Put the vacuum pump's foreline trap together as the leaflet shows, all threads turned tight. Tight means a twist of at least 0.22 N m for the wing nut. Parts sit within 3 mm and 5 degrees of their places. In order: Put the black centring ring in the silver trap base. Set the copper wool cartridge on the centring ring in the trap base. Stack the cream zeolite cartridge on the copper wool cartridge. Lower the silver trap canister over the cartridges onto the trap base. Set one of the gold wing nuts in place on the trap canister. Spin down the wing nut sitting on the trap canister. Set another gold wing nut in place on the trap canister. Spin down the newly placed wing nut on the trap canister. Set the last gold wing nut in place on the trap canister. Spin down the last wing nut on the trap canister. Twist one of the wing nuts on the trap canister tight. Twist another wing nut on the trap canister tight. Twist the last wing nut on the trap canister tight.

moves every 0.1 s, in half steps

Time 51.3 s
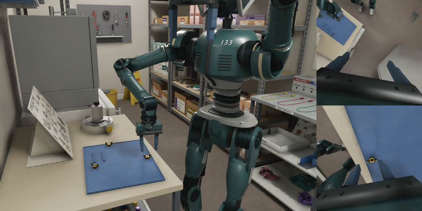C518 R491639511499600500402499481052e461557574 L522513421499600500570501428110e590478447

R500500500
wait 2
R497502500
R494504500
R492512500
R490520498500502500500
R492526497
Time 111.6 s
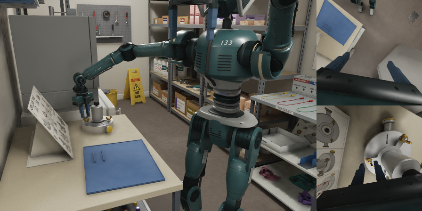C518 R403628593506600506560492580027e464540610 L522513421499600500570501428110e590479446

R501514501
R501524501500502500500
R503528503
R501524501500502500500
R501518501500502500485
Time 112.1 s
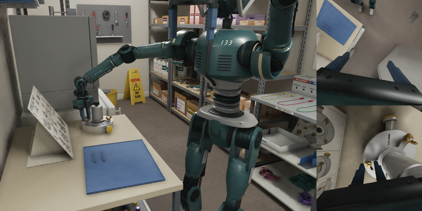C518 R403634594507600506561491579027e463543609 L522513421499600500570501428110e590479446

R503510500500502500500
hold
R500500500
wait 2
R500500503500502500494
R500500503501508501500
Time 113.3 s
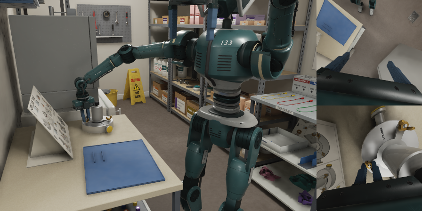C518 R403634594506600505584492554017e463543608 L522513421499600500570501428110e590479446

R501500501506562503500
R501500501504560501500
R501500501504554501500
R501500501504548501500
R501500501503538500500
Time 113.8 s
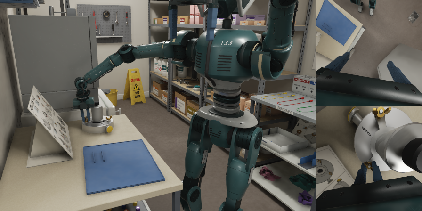C518 R403634594506600505599494513017e463542608 L522513421499600500570501428110e590479446

R501500501503532500500
R501500501503524500500
R501500501503516500500
hold
hold
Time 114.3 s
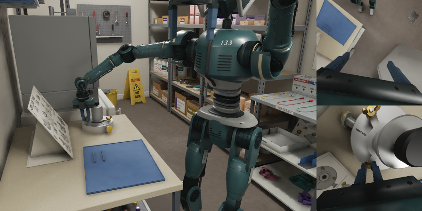C518 R403634594505600505600495496018e463542608 L522513421499600500570501428110e590479446

R503500500501504499510
hold
hold
R499500499
hold
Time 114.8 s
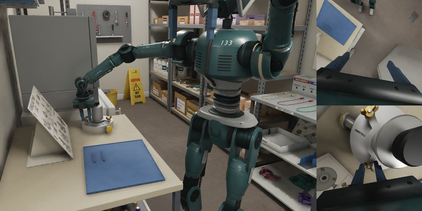C518 R403634594506600505600494495028e463542608 L522513421499600500570501428110e590479446

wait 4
R499500499
hold
hold
hold
R500494500
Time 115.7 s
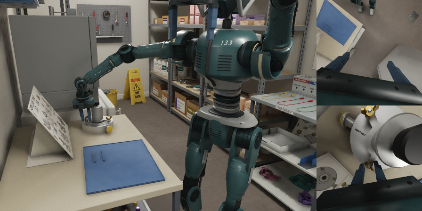C518 R403634594506600505600494495028e463543608 L522513421499600500570501428110e590479446

R500484500
R500466500
R500448500499500501505
R497428500497500503500
R499412499496500504507
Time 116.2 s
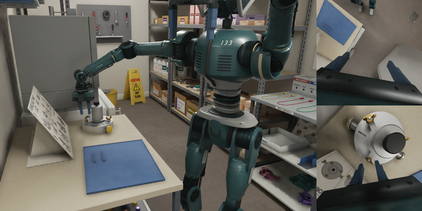C518 R403622594505600504600495495037e465538613 L522513421499600500570501428110e590479446

R503404497494500506500
R513404496494500506509
R533418496494500506500
R555434494496500504511
R579452492
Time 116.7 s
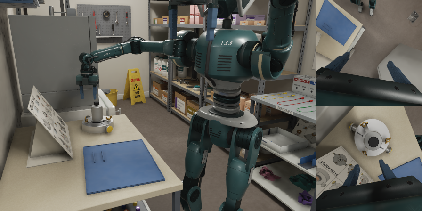C518 R411600592499600500600501495059e474533628 L522513421499600500570501428110e590479446

R593466490499500499510
R592476491
R582480492500500497503
R561486494e534512526
R540494495e521514516
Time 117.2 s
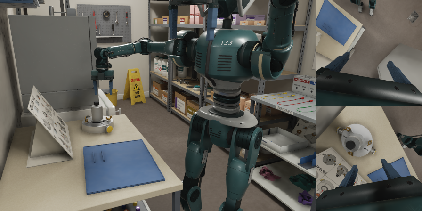C518 R431595590499600500600501495070e486536640 L522513421499600500570501428110e590479446

R520498497499500499500e511508509
hold
hold
hold
hold
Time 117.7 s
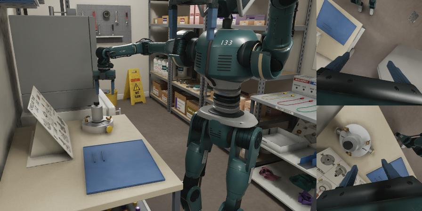C518 R433595590500600500600500495070e488537641 L522513421499600500570501428110e590478446

hold
hold
hold
hold
hold
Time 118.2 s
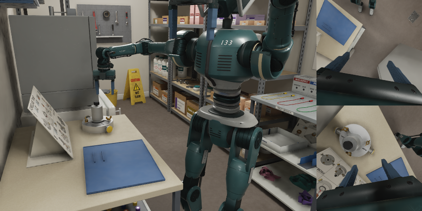C518 R433595590500600500600500495070e488537641 L522513421499600500570501428110e590478446

done
